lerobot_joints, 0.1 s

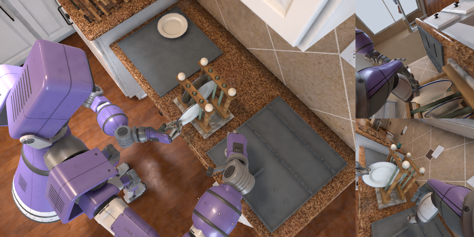R joints 78 87 -51 100 112 -49 -34, 497 -381 227, 14 10 -98, 79 59 17, 33, tips 15 23 124, 23 71 126, 6 71 125, -10 40 66. L joints 58 8 -84 115 -45 -62 -12, 426 -172 172, 99 5 -11, -6 99 -10, 0, tips 14 -37 123, 24 -48 125, 6 -51 125, -10 -43 56. Torso joints 418. Base. Camera 249 -430 1118, 19 27 -94, 74 -67 -5
{"right_j1.pos": 78.4, "right_j2.pos": 87.3, "right_j3.pos": -50.5, "right_j4.pos": 99.5, "right_j5.pos": 112.5, "right_j6.pos": -49.3, "right_j7.pos": -33.7, "right_grip.pos": 34, "right_thumb_x.pos": 15.2, "right_thumb_y.pos": 22.8, "right_thumb_z.pos": 124.1, "right_index_x.pos": 23.4, "right_index_y.pos": 70.5, "right_index_z.pos": 125.7, "right_middle_x.pos": 6.5, "right_middle_y.pos": 71.0, "right_middle_z.pos": 125.1, "right_ring_x.pos": -9.8, "right_ring_y.pos": 40.2, "right_ring_z.pos": 65.7, "left_j1.pos": 58.0, "left_j2.pos": 8.0, "left_j3.pos": -83.9, "left_j4.pos": 114.5, "left_j5.pos": -45.2, "left_j6.pos": -61.8, "left_j7.pos": -12.1, "left_grip.pos": 0, "left_thumb_x.pos": 14.2, "left_thumb_y.pos": -37.3, "left_thumb_z.pos": 123.2, "left_index_x.pos": 23.7, "left_index_y.pos": -48.0, "left_index_z.pos": 125.0, "left_middle_x.pos": 6.0, "left_middle_y.pos": -51.0, "left_middle_z.pos": 124.9, "left_ring_x.pos": -10.5, "left_ring_y.pos": -42.8, "left_ring_z.pos": 56.0, "t1.pos": 417.8, "forward.pos": 0.0, "left.pos": 0.0, "turn_left.pos": 0.0}

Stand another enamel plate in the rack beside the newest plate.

{"right_j1.pos": 78.4, "right_j2.pos": 87.4, "right_j3.pos": -50.5, "right_j4.pos": 99.6, "right_j5.pos": 112.5, "right_j6.pos": -49.3, "right_j7.pos": -33.7, "right_grip.pos": 35, "right_thumb_x.pos": 15.3, "right_thumb_y.pos": 22.6, "right_thumb_z.pos": 124.1, "right_index_x.pos": 23.4, "right_index_y.pos": 70.5, "right_index_z.pos": 125.7, "right_middle_x.pos": 6.5, "right_middle_y.pos": 71.0, "right_middle_z.pos": 125.1, "right_ring_x.pos": -9.8, "right_ring_y.pos": 40.2, "right_ring_z.pos": 65.8, "left_j1.pos": 61.2, "left_j2.pos": 7.1, "left_j3.pos": -81.9, "left_j4.pos": 109.5, "left_j5.pos": -42.8, "left_j6.pos": -59.3, "left_j7.pos": -9.9, "left_grip.pos": 0, "left_thumb_x.pos": 24.2, "left_thumb_y.pos": -79.4, "left_thumb_z.pos": 97.1, "left_index_x.pos": 14.8, "left_index_y.pos": -23.1, "left_index_z.pos": 110.0, "left_middle_x.pos": 4.0, "left_middle_y.pos": -28.1, "left_middle_z.pos": 107.9, "left_ring_x.pos": -10.7, "left_ring_y.pos": -43.0, "left_ring_z.pos": 56.7, "t1.pos": 417.6, "forward.pos": 0.0, "left.pos": -0.2, "turn_left.pos": 0.0}
